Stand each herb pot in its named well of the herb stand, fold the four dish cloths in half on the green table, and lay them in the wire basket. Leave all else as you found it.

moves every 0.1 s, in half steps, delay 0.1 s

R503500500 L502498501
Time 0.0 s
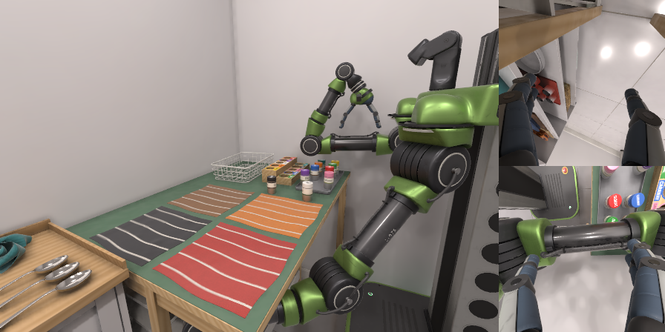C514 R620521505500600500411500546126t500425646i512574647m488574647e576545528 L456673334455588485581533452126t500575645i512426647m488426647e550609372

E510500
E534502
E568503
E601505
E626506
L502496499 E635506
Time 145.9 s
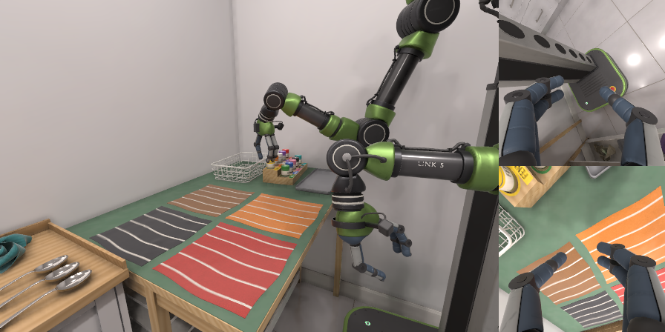C514 R513546468501600500554500416045t500468645i512530646m488531647e603524450 L569579351564577492426558467053t500535646i512466646m488466646e629520334

hold
hold
hold
hold
R498498494
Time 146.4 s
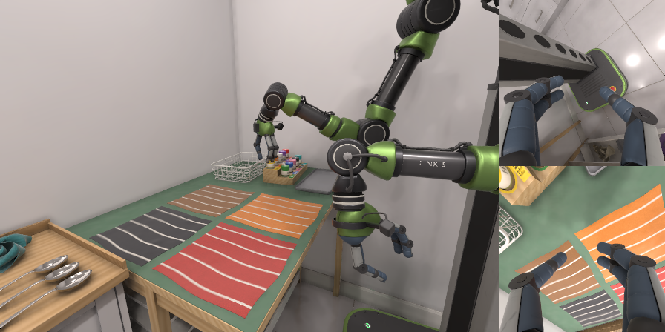C514 R513546468500600500554499416045t500468645i512530646m488531647e601524447 L569578351563577492426558467053t500535646i512466646m488466646e628520332

hold
hold
L503498501
hold
hold
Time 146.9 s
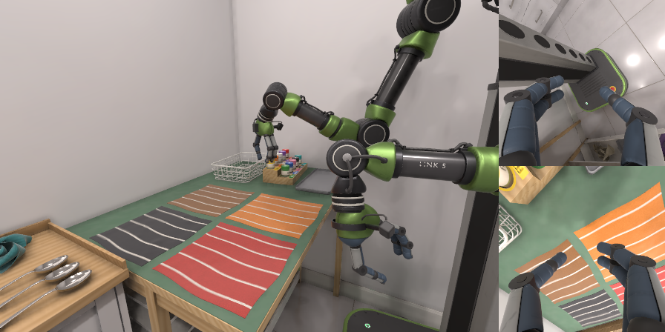C514 R513546467500600500554500416045t500468645i512530646m488531647e601524447 L569578350563577492426558467053t500535646i512466646m488466646e628520331

hold
hold
R507502496m500499500 L496496505501502502500t500499500i500501500m500501500
R515504490500498500500 L490490511503506505500t500493499i500505500m500505500
R529512479500494500500 L477482524506510510500t500497500i500503500m500503500
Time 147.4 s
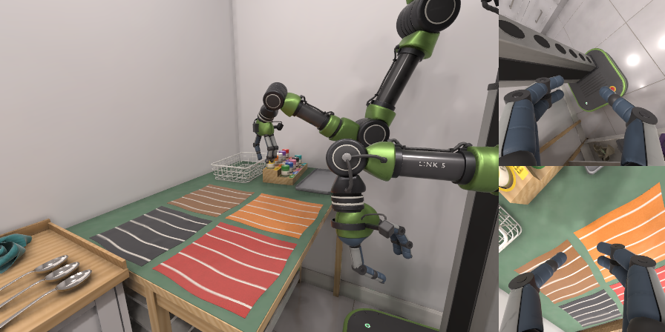C514 R513547467501600500554500416045t500468645i512530646m488530647e602524447 L568578351563578492425557468050t500534645i512467646m488467646e627520331

R543518471500490500500 L466474536507516515500t500494499i500505499m500505499
R557526459500486500500 L451466550510522520500t500487497i500511498m500511498
R567532453500484500500 L441460561512526523500t500497500i500503500m500503500
R573536447500484500500 L434460568514530526500t500504501i500498501m500498501
R573538447500484500500 L431462571515530528500i500495501m500495501
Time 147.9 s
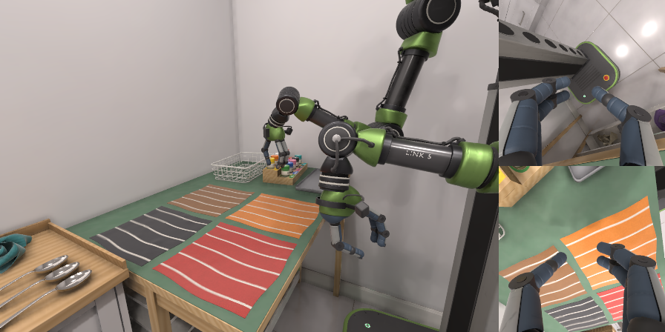C514 R523551459500600500561500421045t500468645i512530646m488530647e612528445 L559572359552585489415549482034t500525644i512474646m488474646e622522328

R571540448500484500500 L431472571515532528500
R566542451498484501500 L434480572515530528500
R562544456498486501500 L436492571517530527500
R555544460498486501500 L440502571517530527500
R552544463500486500500 L442510569515530528500
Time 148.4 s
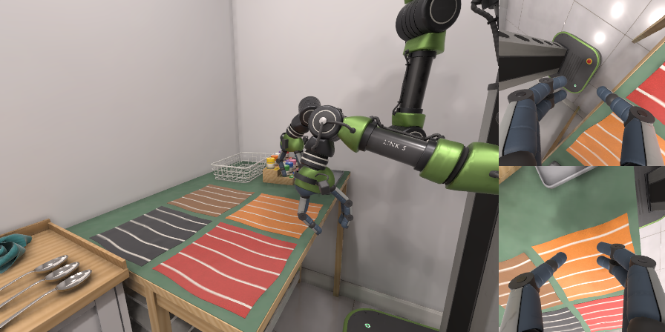C514 R537560449500600500569500428045t500468645i512530646m488530647e630531444 L544568374531595489405532507044t500531645i512470646m488470646e611525327

R548544463500486500500 L444516568515530528500
R546546464500488500500 L442522569515532528500
R545546467500488500500 L444524568515530528500
R540542470500490500500 L451524564513528525500
R536536475500490500500 L457520555513522520500
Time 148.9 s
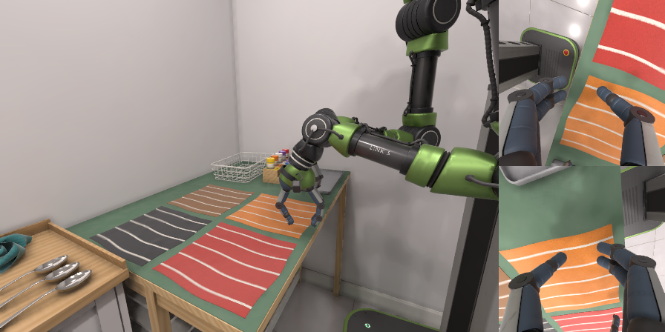C514 R547570442500600500576500435045t500468645i512530646m488530647e642531446 L531572389510599495406511531045t500531645i512470646m488470646e605527329

R526526481 L468514539510518515500
R518518487 L478508525507512512500
R510508494500498500500 L490504514
hold
hold
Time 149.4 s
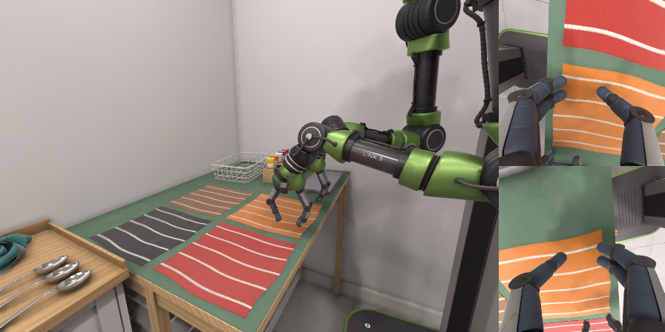C514 R551575439500600501578500438045t500468645i512530646m488530647e648530448 L525575396500600500409500541045t500531645i512470646m488470646e603528330

hold
hold
hold
hold
R502500499 L503498498
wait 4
R502504499 L500504500
R502510499 L502510499
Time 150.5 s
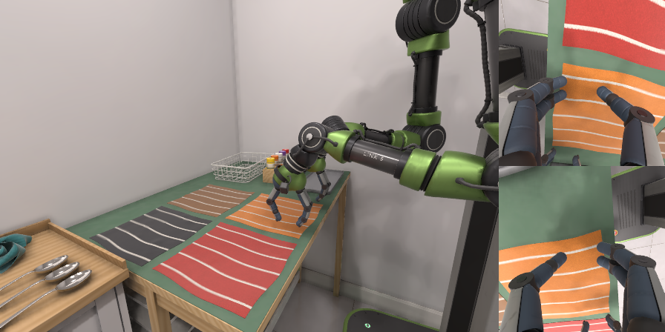C514 R551575438500600501579500438045t500468645i512530646m488530647e648530448 L525575396500600500409500541045t500531645i512470646m488470646e603528330

R502516499 L502516499
R500520500 L502520499
R500522500 L502522499
R502522499 L500522500
R502520499 L502520499
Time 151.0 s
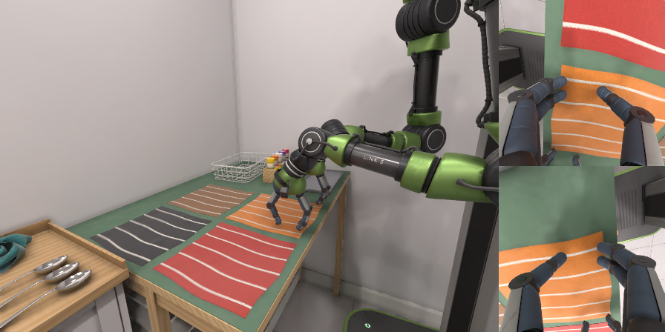C514 R551578438500600501578500438045t500468645i512530646m488530647e648530448 L525578396500600500409500541045t500531645i512470646m488470646e603528330

R502516499 L502516499
R502510499 L503510501
hold
hold
hold
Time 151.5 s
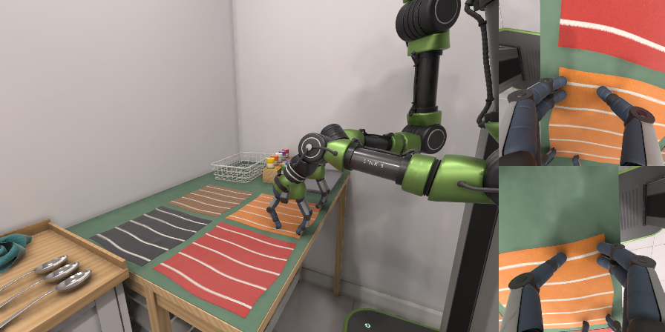C514 R551581438500600501579500438044t500468645i512530646m488529646e649530448 L525581396500600500409500541045t500531645i512470646m488470646e603528330

Rt500504500i500496500m500496500 Lt500496500i500504500m500504500
Rt500505500 Lt500495500
Ri500496500m500495500
Rt500505500i500495500m500495500 Lt500495500i500504500m500504500
Rt500505500m500495500 Lt500495500i500504500m500504500
Rt500505500i500496500m500495500 Lt500495500i500504500m500504500
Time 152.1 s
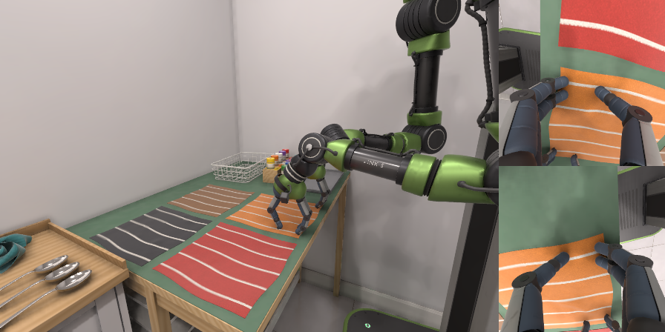C514 R551581438500600500579500438036t500473645i512526646m488527647e649530448 L525581396500600500409500541038t500528646i512473646m488473646e603528330

R499502503500500500500t500505500i500495500m500495500 Lt500495500i500505500m500504500
Rt500505500m500494500 Lt500494500i500505500m500504500
Rt500505500i500496500m500499499 Lt500494500i500505500m500505500
Rt500505500i500496500 Lt500494499i500505500
R500502500t500505500i500496500 Lt500499499i500505500m500505500
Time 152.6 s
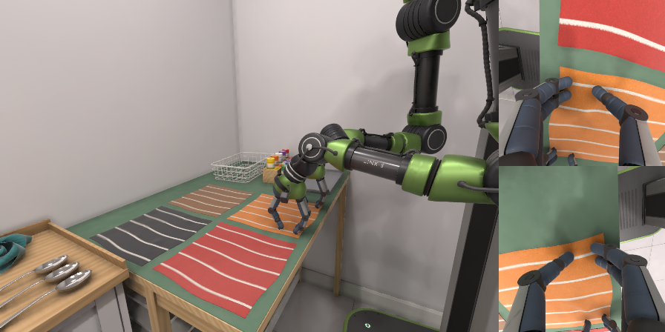C514 R551581438500600500579500438026t500480646i512520646m488527647e649530448 L525581397499600500409499541029t500523646i512478646m488478646e603528330

Rt500505500i500495500 Li500505500m500505500
Rt500506500i500495500 Li500505500
Rt500501499i500495500m500501500 Li500505500m500505500
Ri500495500 Li500506500m500505500
Ri500495500 Lm500505500
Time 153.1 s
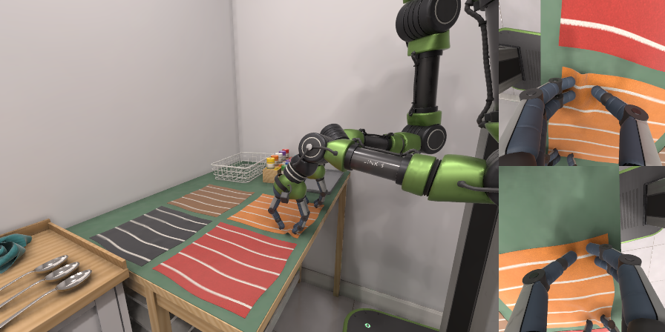C514 R551581438500600500579500438019t500484646i512514647m488526646e649530448 L525581396500600500409500541023t500523645i512482647m488484646e603528330

Ri500495500 Li500501499m500505500
Ri500495500 Li500500499m500505500
Ri500494499 Lm500505500
Ri500498499 Lm500505500
Rt500509497i500492497m500493499 Lm500506499
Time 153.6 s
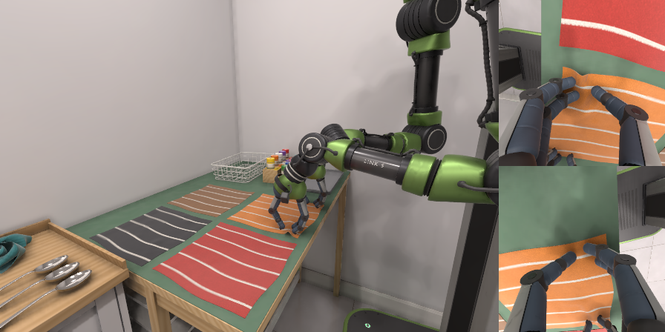C514 R551581438500600500579500438018t500483645i512509647m488527646e649530448 L525581396500600500409500541020t500523645i512483646m488490647e603528330

Rt500517493i500487494m500486497 Lt500496499i500503499m500505498
Rt500521490i500483492m500482495 Lt500487496i500510497m500511495
Rt500516492i500486493m500485495 Lt500496500i500504500m500500499
Rt500512495i500488495m500490497 Lt500498501i500503501m500497501
Rt500492506i500501503m500504504 Lt500500502i500502501
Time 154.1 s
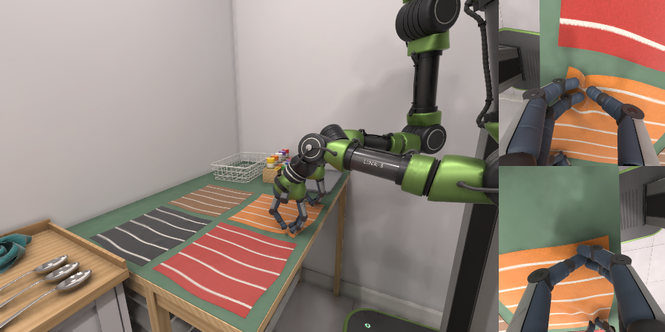C514 R551581438500600500579500438000t500499639i512501643m488509642e649530448 L525581396500600500409500541007t500516644i512487645m488496645e603528330

Rt500493507i500503503m500505505 Lt500498501i500503501
Rt500495505m500503504 Lt500496501i500504501
Rt500500503i500498501m500499502 L500500500t500495500
Rt500503501m500496501 L500500500t500495500i500501500
Rt500504500m500495500 Lt500493499
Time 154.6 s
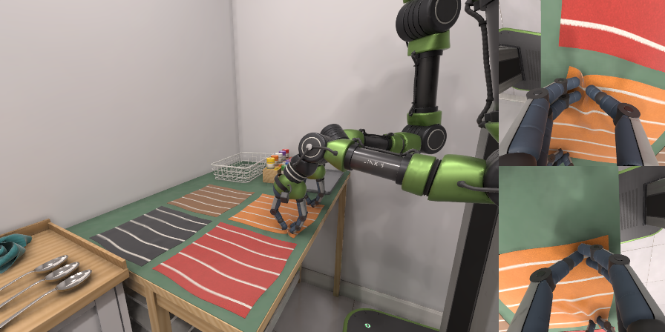C514 R551581438500600500579500438000t500494645i512503647m488513647e649530448 L525581396500600500409500541007t500514646i512489647m488493646e603528330

Rt500505500m500494500 Li500500499
Rm500494499 Lt500494500
Rm500494500 Lt500495500
Rm500494500 Lt500494500
Rm500494500 Lt500495498i500503499m500503499
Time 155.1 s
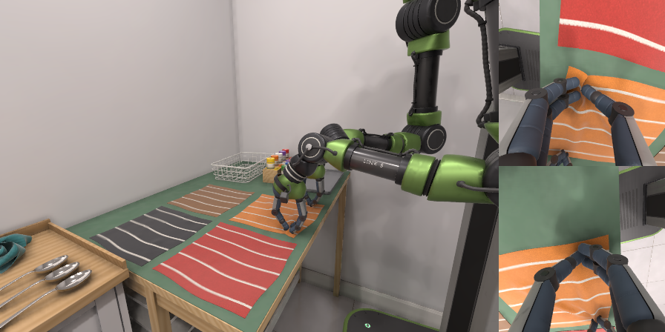C514 R551581438500600500579500438000t500496647i512503648m488506647e649530448 L525581396500600500409500541001t500508646i512488647m488491647e603528330

Rt500509496i500492497m500494497 Lt500486493i500510496m500511496
R502502499t500505496i500495497m500498497 Lt500479487i500517493m500518492
R503500498t500491499i500509499m500510499 Lt500477486i500519492m500520491
R503498498t500475500i500522500m500518500 Lm500519491
R504496500t500471500i500528500m500522500
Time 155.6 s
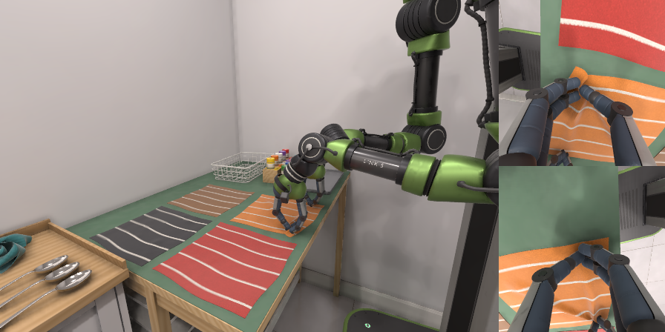C514 R551581438500600500579500438000t500493645i512506647m488508646e649530448 L525581396500600500409500541000t500505645i512489646m488492647e603528330

R504494500m500521500
Rt500488499i500513499
R502498499t500496500m500507500
Rt500499500
hold
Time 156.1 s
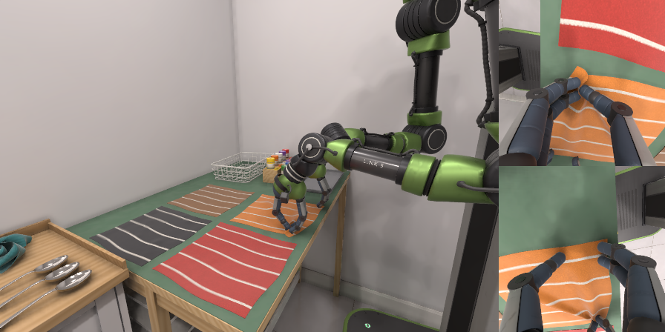C514 R552580438500600500579500438048t500467646i512532647m488531647e649530448 L525581396500600500409500541000t500505645i512490646m488492647e603528330

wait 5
R502502499
R502506499
R502508499
R502508499
R502506499
Rm500501500
hold
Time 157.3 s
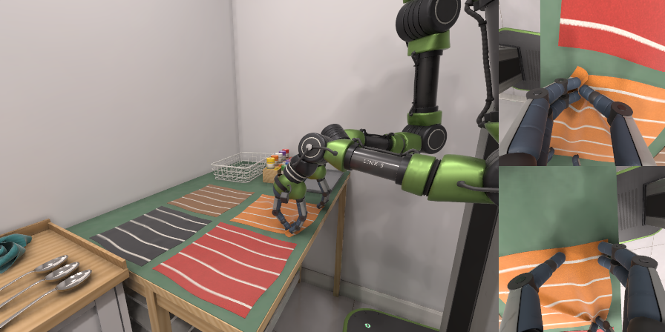C514 R552581438500600500579500438048t500467646i512532646m488531646e649530448 L525581396500600500409500541000t500505645i512490646m488492647e603528330

hold
Rt500505500i500495500m500496500
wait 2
Rt500505500m500496500
Rt500505500i500495500m500495500
Rt500501500
Ri500495500m500495500
Rm500495500
Ri500495500
Ri500495500m500495500
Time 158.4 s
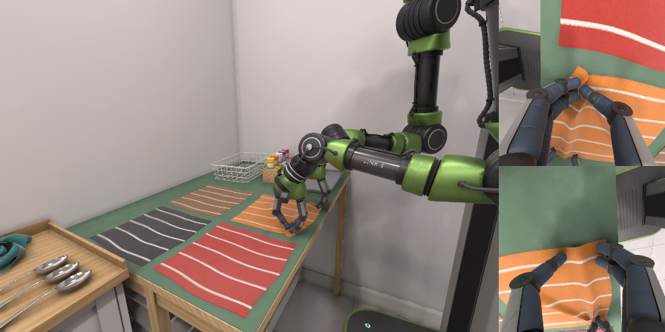C514 R552581438500600500579500438042t500468646i512528647m488527647e649530448 L525581396500600500409500541000t500505645i512490646m488492647e603528330

Ri500495500m500495500
Ri500494500m500494500
hold
Ri500498499m500498499
Rt500506499i500495499m500495499
Rt500509498i500493498m500493498
Rt500509498
Rt500507498i500494498m500492498
Rt500505499i500496499m500491498
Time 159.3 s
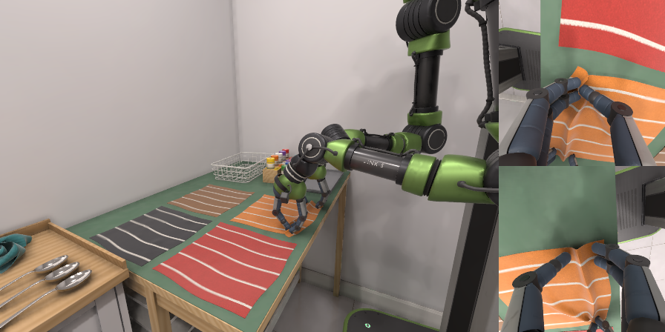C514 R552581438500600500579500438030t500476644i512522646m488525646e649530448 L525581396500600500409500541000t500505645i512490646m488492647e603528330

Ri500497500
R499504503m500492499
Rt500502500i500497500
Rm500494500
Rt500502500i500497500
Rt500502500i500497500m500494500
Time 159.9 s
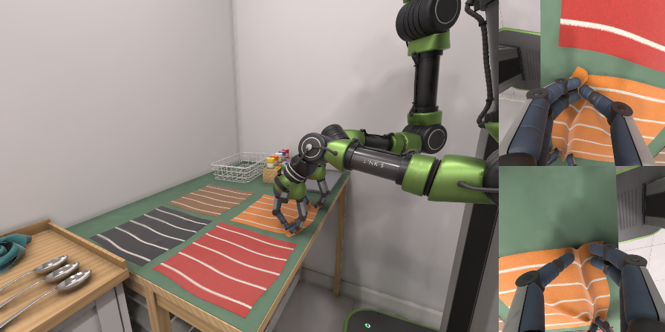C514 R552581438500600500579500438021t500481643i512517645m488520646e649530448 L525581396500600500409500541000t500505645i512490646m488492647e603528330

Rt500502500
Rt500502500i500498500m500493499
Rt500502500i500498500m500493499
Rt500502500i500498500m500492499
Ri500498500
Rt500502500i500498500
Ri500498500m500491499
Rm500491498
Rt500502500i500498500
